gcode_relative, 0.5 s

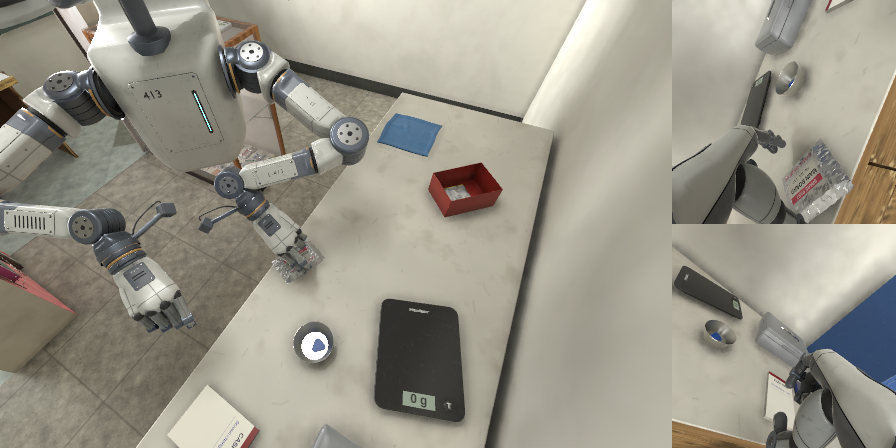R 500 -53 983, 34 10 -94, 79 51 34, 19, tips 17 23 106, 17 71 108, 6 44 74, -10 40 66, -21 39 60. L 366 164 902, -9 33 -94, -94 -34 -3, 96, tips 15 9 124, 24 -102 125, 6 -103 125, -10 -40 66, -22 -39 60. Camera 762 184 1533, -57 13 -81, 27 96 -4

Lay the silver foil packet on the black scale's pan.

T1 G91 G1 X0.0 Y0.0 Z0.0 A0.0 B0.0 C0.0 S19.0
T2 G91 G1 X0.0 Y2.3 Z-20.2 A-0.3 B-0.7 C0.0 S96.0
